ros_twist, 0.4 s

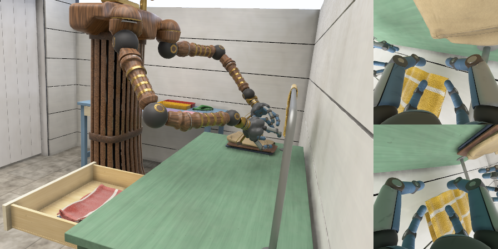R 801 86 963, 64 67 -38, -7 54 84, 84, tips 0 -52 179, 52 0 179, 0 52 179, -52 0 179. L 770 342 971, 64 -51 -57, -22 59 -78, 75, tips 0 47 179, 47 0 179, 0 -47 179, -48 0 179. Base. Camera 928 -1515 1343, -35 91 -22, 93 37 7

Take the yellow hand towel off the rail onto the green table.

right_twist: {linear: {x: 0.038, y: 0.001, z: -0.002}, angular: {x: 0.00, y: 0.00, z: 0.00}}
right_gripper: {position: 0.085}
right_thumb: {thumb_x: 0.000, thumb_y: 0.000, thumb_z: 0.000}
right_index: {index_x: 0.000, index_y: 0.000, index_z: 0.000}
right_middle: {middle_x: 0.000, middle_y: 0.000, middle_z: 0.000}
right_ring: {ring_x: 0.000, ring_y: 0.000, ring_z: 0.000}
left_twist: {linear: {x: 0.050, y: 0.000, z: -0.011}, angular: {x: -0.02, y: -0.05, z: -0.02}}
left_gripper: {position: 0.075}
left_thumb: {thumb_x: 0.000, thumb_y: 0.000, thumb_z: 0.000}
left_index: {index_x: 0.000, index_y: 0.000, index_z: 0.000}
left_middle: {middle_x: 0.000, middle_y: 0.000, middle_z: 0.000}
left_ring: {ring_x: 0.000, ring_y: 0.000, ring_z: 0.000}
cmd_vel: {linear: {x: 0.000, y: 0.000}, angular: {z: 0.000}}
